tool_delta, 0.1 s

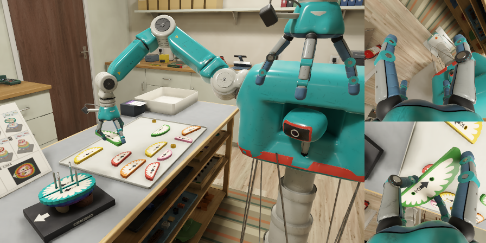R -279 411 945, -1 100 1, 67 0 75, 48, tips 0 -26 122, 83 0 118, 0 35 122, -83 0 118. L 208 92 440, 0 100 0, -89 0 45, 126, tips 0 73 123, 73 0 123, 0 -73 123, -73 0 123. Base. Camera 550, 0 35 94, 100 -1 0

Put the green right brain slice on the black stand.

R487458487500500463485t500531481i495500503m500452469r505500503 L500500500 B500500500
